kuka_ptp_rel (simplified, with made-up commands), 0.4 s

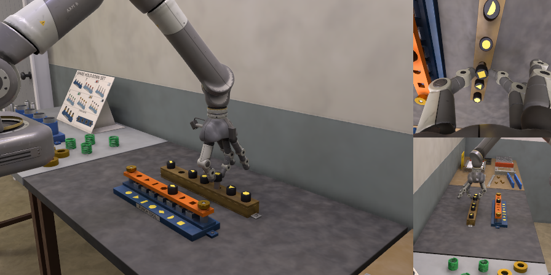R joints 5 47 -12 96 3 44 -39, 620 -141 939, 0 0 -100, 100 5 0, 24, tips 0 -25 175, 30 107 171, 0 22 178, -30 106 171. Torso joints 879. Camera -182 -915 1382, 67 69 -29, 71 -70 0

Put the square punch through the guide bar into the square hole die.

PTP_REL {A1 -0.29, A2 -8.62, A3 -3.24, A4 7.93, A5 0.35, A6 1.09, A7 4.32}
GRIP(9.1)
SET_index({index_x 0.0, index_y -6.8, index_z 3.6})
SET_ring({ring_x 0.0, ring_y -4.7, ring_z 2.0})
